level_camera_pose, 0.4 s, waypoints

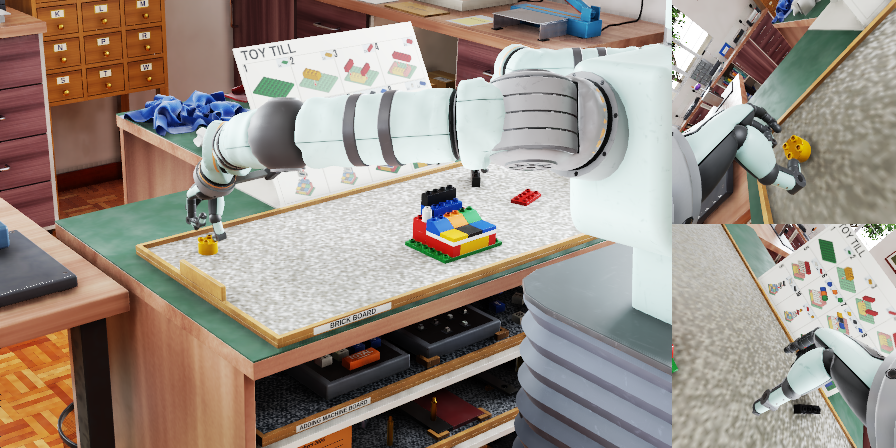R 226 633 1868, 0 100 -2, -86 1 51, 54, tips 13 -6 105, 13 84 106, 5 37 63. L -200 689 1653, 0 100 0, 62 0 -79, 29, tips 13 -11 91, 13 -68 91, 6 -36 62. Camera 723, 0 37 93, 100 -1 0
R557658717500600498414501551054t500500500i500500500m500500500 L450672663500600500562500421029t500500500i500500500m500500500

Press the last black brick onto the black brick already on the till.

R562662732500600499451501587053i500501500m500501499 Lm500500499
